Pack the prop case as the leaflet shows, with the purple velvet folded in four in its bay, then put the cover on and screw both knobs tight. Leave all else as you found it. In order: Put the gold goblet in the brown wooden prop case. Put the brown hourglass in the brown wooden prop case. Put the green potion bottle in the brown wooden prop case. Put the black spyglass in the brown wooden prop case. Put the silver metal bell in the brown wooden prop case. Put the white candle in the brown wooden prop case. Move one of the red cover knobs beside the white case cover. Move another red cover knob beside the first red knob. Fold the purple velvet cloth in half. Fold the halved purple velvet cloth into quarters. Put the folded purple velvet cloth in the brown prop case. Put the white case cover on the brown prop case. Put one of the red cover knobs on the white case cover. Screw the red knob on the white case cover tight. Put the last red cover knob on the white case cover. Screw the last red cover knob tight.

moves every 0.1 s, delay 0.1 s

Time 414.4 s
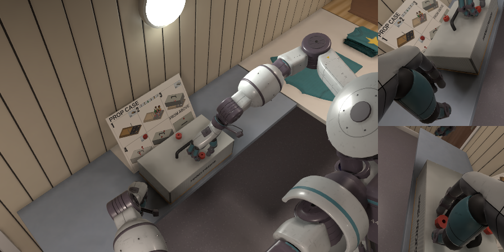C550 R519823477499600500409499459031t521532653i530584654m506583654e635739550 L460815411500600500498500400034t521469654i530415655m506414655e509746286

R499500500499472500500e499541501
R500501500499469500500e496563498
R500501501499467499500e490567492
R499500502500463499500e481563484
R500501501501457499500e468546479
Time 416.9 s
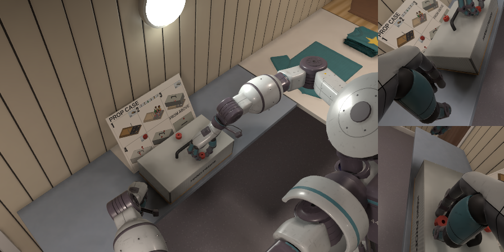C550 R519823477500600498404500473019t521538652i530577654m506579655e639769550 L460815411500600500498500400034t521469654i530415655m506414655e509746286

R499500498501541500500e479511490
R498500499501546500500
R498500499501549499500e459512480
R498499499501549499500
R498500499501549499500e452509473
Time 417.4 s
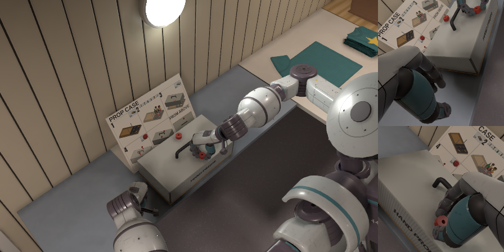C550 R518823477499600497414500551019t521538653i530576654m506578655e627776544 L460815411500600500498500400034t521469654i530415655m506414655e509746286

R499500499501549498500e450485475
R499500499501549497500e448460477
R499500499501549498500e452451477
R500499499501536498500e465461481
R500499499501517498500
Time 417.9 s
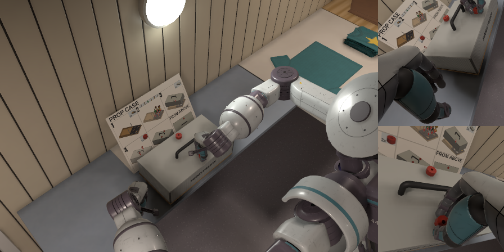C550 R518823478498600498487502599019t521538653i530576654m505578655e603766532 L460815411500600500498500400034t521469654i530415655m506414655e509746286

hold
hold
Rt501519494i500489496
Rt500509497i500495498m500496498e498494499
Rt500499500i499500500m500499500e498489500
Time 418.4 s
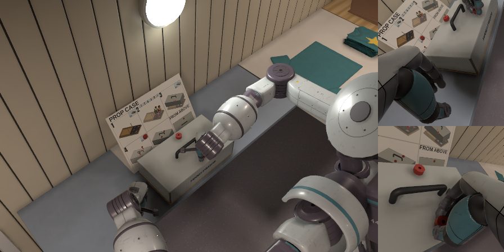C550 R518823478499600499502501600019t521539653i530577654m505578655e599761529 L460815411500600500498500400034t521469654i530415655m506414655e509746286

R500500499500497500500i500501500m500501500
R500500498499489500500
R501500498499473500500t500499500i500501500m500501500e517484515
R501500499500458500500m500501500
R502499499500451501500t500496500i500502500m500503500e538480527
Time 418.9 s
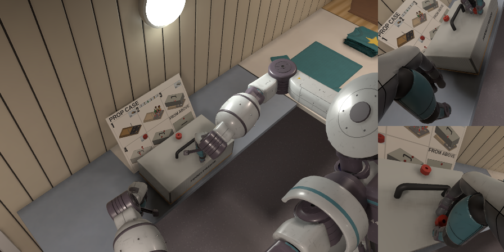C550 R518823477499600499483501598023t521537653i530580654m505581655e602755532 L460815411500600500498500400034t521469654i530415655m506414655e509746286

R503500499500450501500
R503499500499450501500t500498500m500502499e548488528
R502500501499450501500t500499500m500502499e547489525
R502499501499452502500i500501500m501501499
R502500501498454501500e537492516
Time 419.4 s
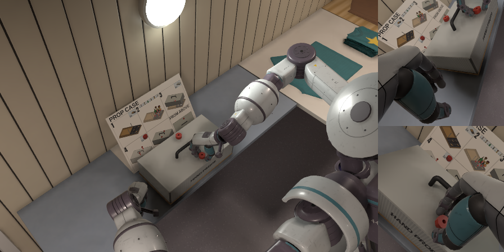C550 R518823477500600500411500546029t521533653i530582654m505584654e622746545 L460815411500600500498500400034t521469654i530415655m506414655e509746286

R502500502498459501500i500502500m500499500
R501499502498465501500e518487506
R501500502498468501500t500499501
R500499502499470501500
R500500502499472500500
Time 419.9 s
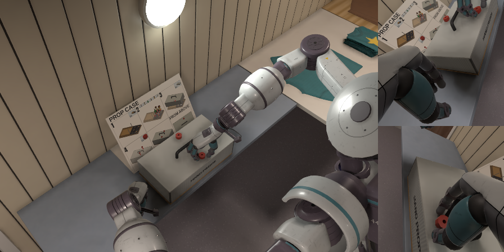C550 R519823477499600500403499475030t521533653i530584654m505584654e634740550 L460815411500600500498500400034t521469654i530415655m506414655e509746286

R499500502499473500500
R499500501499473500500e499524501
R500500501499471500500e498549500
R500500501499468500500e495563496
R500501502500466500500e488565490
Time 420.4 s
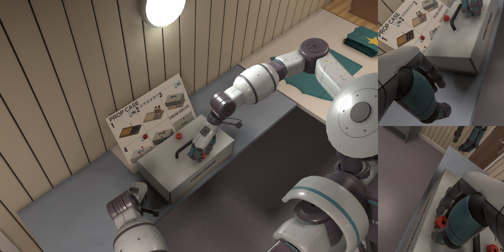C550 R519823477499600499429499429031t521532654i530584654m505584654e634749551 L460815411500600500498500400034t521469654i530415655m506414655e509746286

R499501502500461499500e476558482
R500501502500457499500
R499499501500469499500
hold
R500500499501498499500
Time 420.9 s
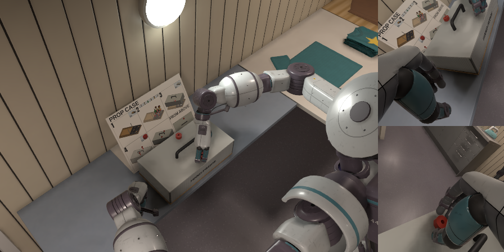C550 R519823479498600498488497401031t521532654i530584654m505584654e624772543 L460815411500600500498500400034t521469654i530415655m506414655e509746286

hold
Rt500503499m500499500
R500501500500501499500t500506499i500497500m500496500
R500501500500502499500t500506500i500493501
R500500500500507500500i500495500m500495500
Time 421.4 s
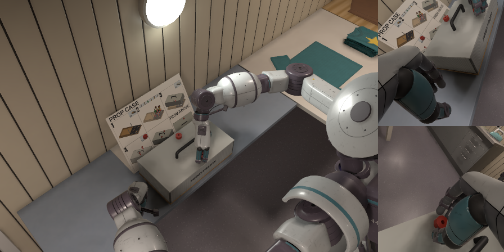C550 R520823478499600498489498401028t521535653i530583654m505582654e623772543 L460815411500600500498500400034t521469654i530415655m506414655e509746286

R501500500500514500500t500498500i500496500m500495500
R501500499500526500500t500503499i500497499m501500500
R500500498500536500500t501512497i500492498m501498499e529493514
R500500499499540500500t503522494i499488496m501496498
R500500499499538501500t503524492i499486495m500493497
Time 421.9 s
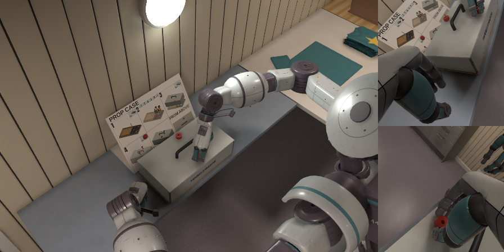C550 R520823478500600499454500411021t521536653i530578654m506579654e631770547 L460815411500600500498500400034t521469654i530415655m506414655e509746286

R500500498499535501500i499486495
R499499498499534501500t503522493i499485495e514498505
R499499498500535501500
R499499498500536500500
R499499498500537500500
